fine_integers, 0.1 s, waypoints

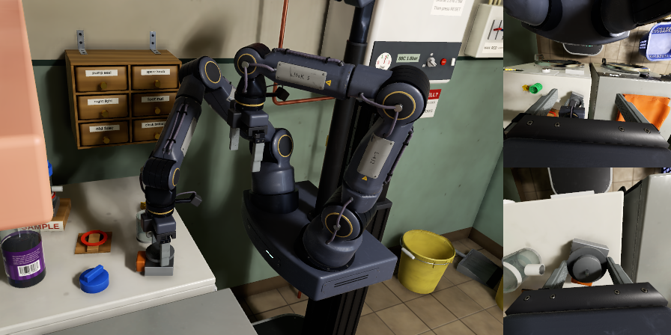R 476 11 54, 0 0 -100, 0 100 0, 71. L 290 61 328, 0 0 -100, 0 100 0, 110. Base. Camera 723 897 765, -43 -79 -44, -90 43 10
47576,1064,5421,71,31410,23,7127,29043,6103,32802,-1,-31393,-6,11000,0,0,0

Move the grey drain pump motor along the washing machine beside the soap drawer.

47556,1108,4910,60,31387,17,6144,29030,6120,32804,-1,-31404,-10,11000,-20,8,0
